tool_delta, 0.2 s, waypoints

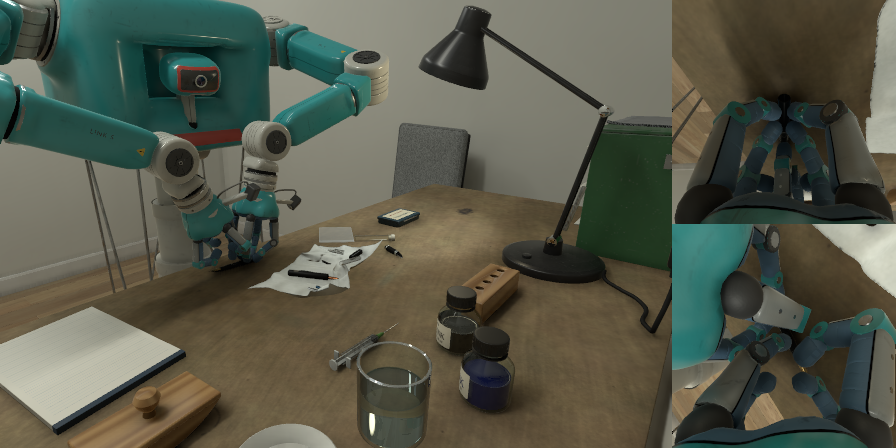R -191 287 715, 27 88 39, -49 47 -74, 6, tips 0 0 123, 19 0 91, 0 19 91, -19 0 91. L -164 300 741, -18 97 -16, 98 18 -5, 11, tips 0 13 122, 12 0 121, 0 -12 121, -12 0 121. Camera 315, 0 31 95, 100 1 0

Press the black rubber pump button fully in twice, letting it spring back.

R500498503500500500501t500501500i499500501m500500500r501500501 L501500501500500500489t500498499i495500498m500503499r503500499
